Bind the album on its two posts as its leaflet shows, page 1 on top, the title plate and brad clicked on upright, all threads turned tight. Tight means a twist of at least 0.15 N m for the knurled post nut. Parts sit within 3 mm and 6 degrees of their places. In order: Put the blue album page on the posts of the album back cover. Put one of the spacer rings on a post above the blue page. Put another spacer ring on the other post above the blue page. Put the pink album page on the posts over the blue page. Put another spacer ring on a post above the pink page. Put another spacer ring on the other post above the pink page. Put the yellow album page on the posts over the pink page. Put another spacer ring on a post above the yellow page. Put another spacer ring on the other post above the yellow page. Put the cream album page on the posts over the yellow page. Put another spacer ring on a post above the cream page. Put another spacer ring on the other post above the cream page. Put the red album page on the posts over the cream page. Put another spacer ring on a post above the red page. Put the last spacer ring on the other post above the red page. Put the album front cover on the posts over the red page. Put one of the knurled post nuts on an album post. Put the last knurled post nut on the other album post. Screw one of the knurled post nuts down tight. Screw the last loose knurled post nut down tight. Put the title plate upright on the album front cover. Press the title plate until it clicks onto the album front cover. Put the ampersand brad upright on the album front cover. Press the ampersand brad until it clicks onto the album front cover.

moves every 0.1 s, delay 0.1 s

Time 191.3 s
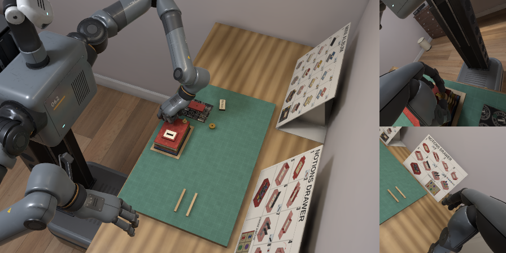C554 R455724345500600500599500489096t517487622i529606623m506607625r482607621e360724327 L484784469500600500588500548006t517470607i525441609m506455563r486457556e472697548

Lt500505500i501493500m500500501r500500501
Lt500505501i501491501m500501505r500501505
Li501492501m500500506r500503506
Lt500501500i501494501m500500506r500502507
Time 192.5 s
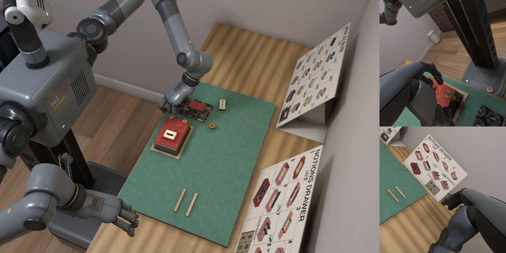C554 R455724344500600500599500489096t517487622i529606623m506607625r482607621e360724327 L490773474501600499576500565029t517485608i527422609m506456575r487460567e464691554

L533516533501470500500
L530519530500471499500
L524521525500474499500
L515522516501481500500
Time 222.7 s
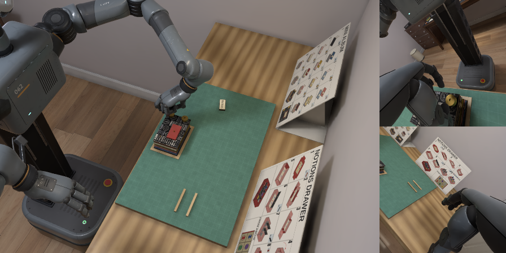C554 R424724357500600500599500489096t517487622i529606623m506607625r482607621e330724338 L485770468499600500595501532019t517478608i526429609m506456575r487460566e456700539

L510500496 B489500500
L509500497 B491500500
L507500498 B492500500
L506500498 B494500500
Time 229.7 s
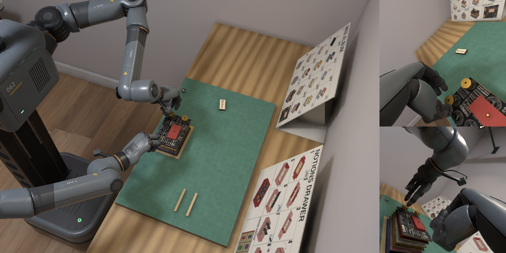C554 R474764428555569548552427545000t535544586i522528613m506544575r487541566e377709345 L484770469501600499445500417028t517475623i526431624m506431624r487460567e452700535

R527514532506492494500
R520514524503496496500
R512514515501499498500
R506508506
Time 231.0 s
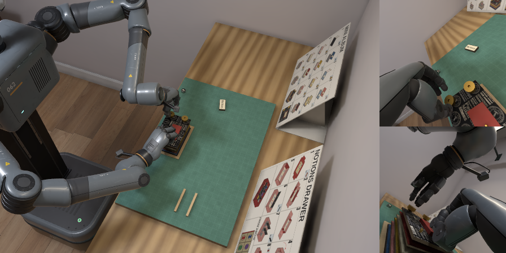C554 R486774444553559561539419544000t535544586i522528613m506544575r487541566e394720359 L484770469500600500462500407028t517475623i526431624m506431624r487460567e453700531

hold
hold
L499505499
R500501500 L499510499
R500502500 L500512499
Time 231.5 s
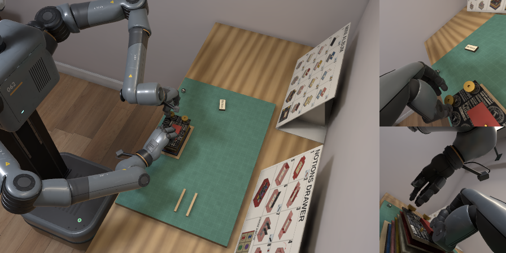C554 R486774444553559561539419544000t535544586i522528613m506544575r487541566e394721359 L485771469500600500462500407028t517475623i526431624m506431624r487460567e454700530

R500502500 L500510500
R500502500 L500505500
hold
R499501500 L499500500
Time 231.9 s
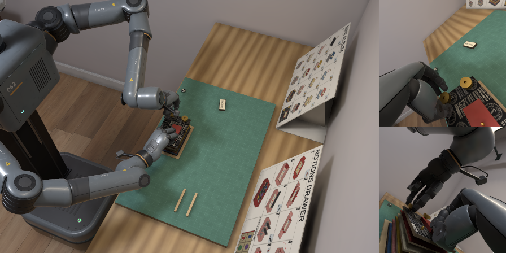C554 R487775444553559561539419544000t535544586i522528613m506544575r487541566e394721360 L484775469500600500462500407028t517475623i526431624m506431624r487460567e454702530

R499502500 Lt500498500i500501500m500502500
Lt500496500i500504500m500504500
R500501500 Lm500504500
R500501500 Lt500497500i500504500m500504500
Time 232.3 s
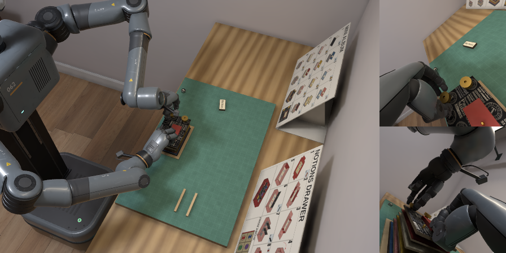C554 R486775444553559561539419544000t535544586i522528613m506544575r487541566e394722360 L484775469500600500462500407024t517473623i525432624m506433624r487460567e454702530

R500502501 Lt500499500i500499500m500501500
R500502501 Lt500495499i500502499m500502499r500500498
Ri502520511 Lr500500497
R500502500i502523512
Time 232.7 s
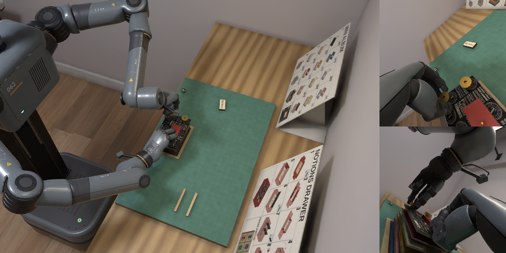C554 R486776444553559561539419544000t535544586i522528613m506544575r487541566e395722360 L484775469500600500462500407020t517471623i525434624m506435624r487460567e454702530

R500502500i502524512 Lt501495499i500503500m500503499r500500497
R500502501i502525512 Lt501493498i500504499m500504499r500500497
Ri502526512 Lt501492498i500505499r500500497
R501502502t494494495i502528512 Lm500505499r500500497
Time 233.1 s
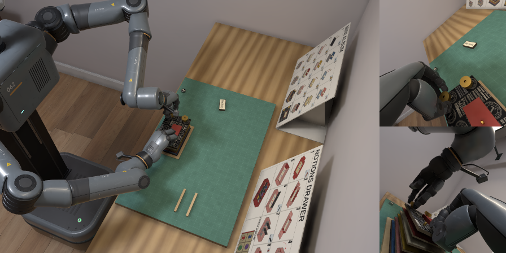C554 R486776444553559561539419544000t535544585i522530615m506544575r487541566e394722360 L484775469500600500462500407018t517469623i525434624m506436624r487459563e454702530

R501502502t495495495i503531512 Lt500492498i500506499m500505498r500500497
Rt496495495i503533512 Lt500491498i499507499m500506498
Ri503535512 Lt501489497i499508498m500507497r500499498
R502501505i503535511 Lt501488497r500499498
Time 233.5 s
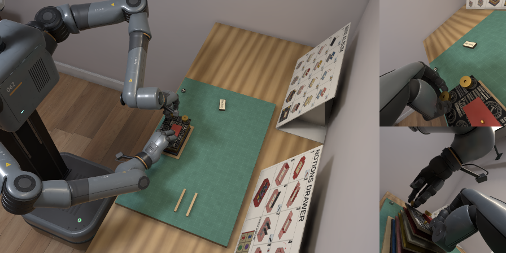C554 R486777443553559560539419545000t535542584i522534618m506544575r487541566e394722359 L484775469500600500462500407017t517468623i525434625m506436624r487459559e454702530

R504500508t498497498i503537509 L501500501t501490497
R504501509t496499498i503536509 Lt500491497r500499499
Rt495500498 L500501501t500492498
R505501510t496501498i503534508
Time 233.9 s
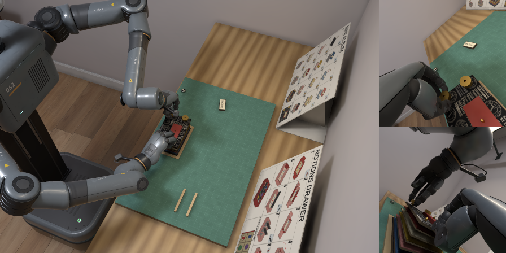C554 R485777442553560560539420545000t530541581i523541621m506544575r487541566e394722359 L484775469500600500462500407016t517467623i525433625m506436624r487458557e454702530

Rt498501498i503532507 L500501501500500501500
R506501511t498501498i503531507 L501500500500508501500t500493498m500506498
Rt499501499i503532507 L501500500500523500500t500494498i499508498
R505502510t499501499i502528508 L501500500499538500500e492488523
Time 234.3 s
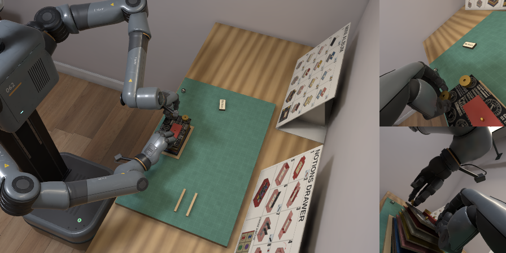C554 R485777442553559560539420545000t526542581i523544621m506544575r487541566e394722359 L484775469500600501458500409016t517467623i525433625m506436624r487458557e454702531

Rt499501499i502526508 L501501500499548501500t500495498i499508498
Rt499501499i502527508 L501501500499553501500i499509498
R505503510t499501499i502527507 L500501500499555500500t501494498e477491543
R505502510t499502499i502524507 L500501500499556500500t502491498m500507497
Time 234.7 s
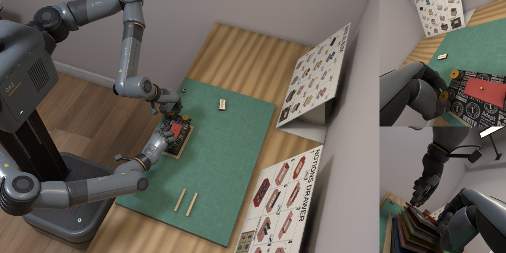C554 R485777442553559561539419545000t524543581i523543621m506544575r487541566e394722359 L484775469500600500411500454016t516468623i525434625m506435625r487458557e448698544

L500501500500556501500t502490497m500507497
L500501500500556501500e473490532
Ri502519507 L500501500499556501500
Ri502522507 L500501501498549501500t503491498m500506498e485486512
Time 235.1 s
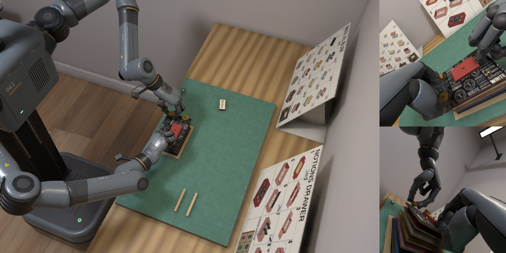C554 R485777442553559561539419545000t523544580i523542620m506544575r487541566e394721359 L484775469500600502406499535016t516468623i525436625m506436624r487458557e437694560

Ri501517507 L500500500498538501500
Ri502520507 L500500500499530501500
Ri501516506 L500501500499528500500i500505498m500505498
Ri501517506 L500500501499527500500t502491498i500504499m500503499
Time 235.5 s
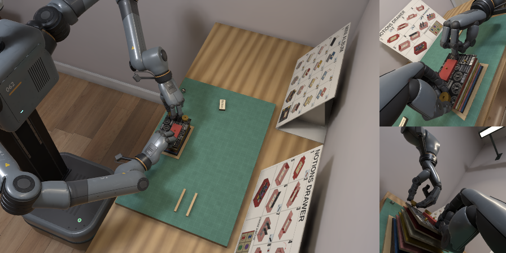C554 R485777442553559561539419545000t523544580i523540620m506544575r487541566e394722359 L484775469500600501443499582016t516469623i525436624m506437624r487458557e433689562

Ri501518507 L501500501500526501500t502492498i500503499
Ri501517507 L501501500500526501500t502493498
Ri501514506 L500501500500526501500
Ri501515507 L500501501500530501500i500503499m500502499
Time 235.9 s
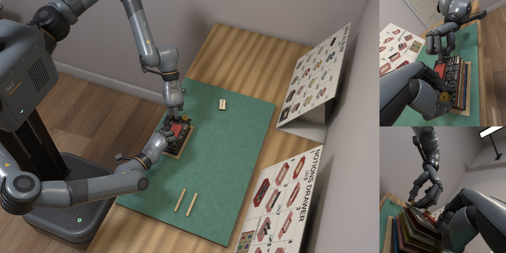C554 R485777442553559561539419544000t523544580i523540619m506544575r487541566e394722359 L484775470500600501480499598017t517470623i525436624m506437624r487458557e436686558

Ri501512506 L500501501500539501500t502491498
Ri501513506 L500501500500545501500t502490497i500504499m500503499
Ri501511505 L500501500500550501500t502488497i500505499m500504499
Ri501511505 L500501501500553501500e525517463
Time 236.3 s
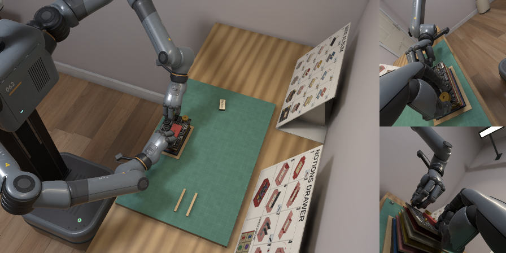C554 R486777442553559561539419544000t523544580i523538619m506544575r487541566e394722359 L484775469501600501535499594017t517470623i525436624m506437624r486458557e442693552

L500501501500555501500t501487496i499506498m500505498
L500501500501555501500t501488497m500504499e518512458
Ri501511506 L500501500501554501500t501489497i500505499
L500500501501554500500m500503499e511505462
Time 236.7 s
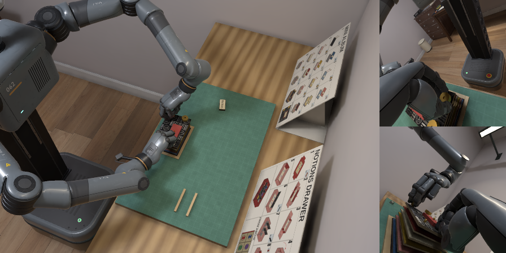C554 R486777443553559561539419544000t523544580i523537618m506544575r487541566e394722360 L485775469500600499592500538016t517470623i525437624m506438624r486458557e452700536

R502502507 L500500501501555500500t501490497i500504499m500502499
L500501500501554500500t501493498i500503499e504501474
L501500500501547500500t500497500i500501500m500501500
R503501507 L501500500501537499500t499500500i500499500m500499500
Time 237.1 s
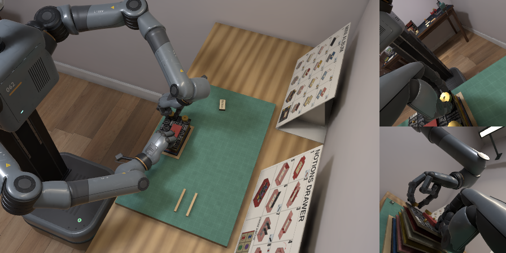C554 R486777442553559561539419544000t523544580i523537618m506544575r487541566e394722360 L485775469499600499591500458017t518471623i525437624m506438624r486458557e456702522

Ri501512505 L501500501500522499500t499501500m500498500
R503502507 Lt499502500i500499500m500498500
Ri501512506 Lt499502500i500498500m500497500
L502501501t499503500i500497500m500496500
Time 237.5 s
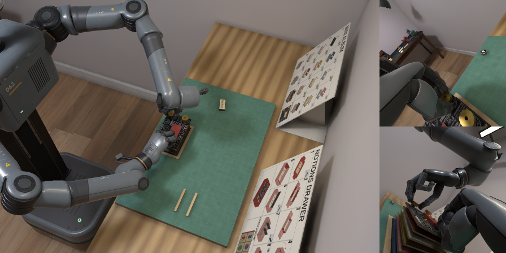C554 R486777443553559561539419544000t523544580i523537618m506544575r487541566e394722360 L484775469499600500570500429021t518473624i525435625m506437624r487458557e456702520

Ri501512506
Lm500497500r500501504
Ri501512505 L502501502500499500500i500499500r500501505
L502501502500493500500r500501505e499496500
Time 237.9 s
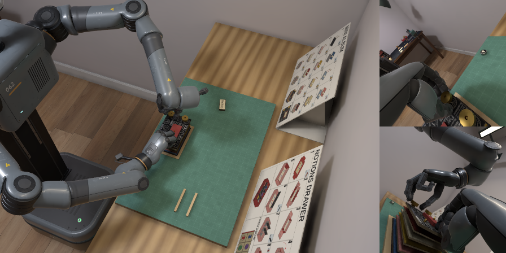C554 R486777443553559561539419544000t523544580i523537618m506544575r487541566e394722360 L485775468500600500571500429027t517475624i525432625m506433624r487458558e456702520

L502502503500485500500i500499500m500499501r500501505
L502502503500482500500r500501505
L502502503500479500500m500499500
Ri501511506 L502501503500467499500
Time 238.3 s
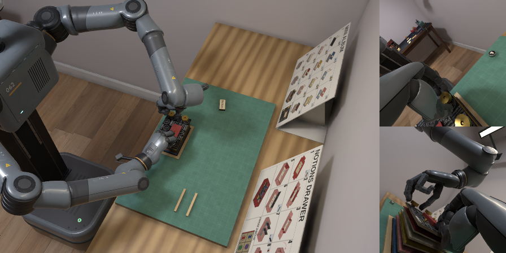C554 R486777443553559561539419544000t523544580i523537618m506544575r487541566e394722360 L485775469500600500582500443028t517476624i526431625m506431625r487460565e456701520

R503502506 L502501503499453499500e498499520
Ri501510505 L502501502499447500500
L501501503499446500500e492495534
L501501503499446500500
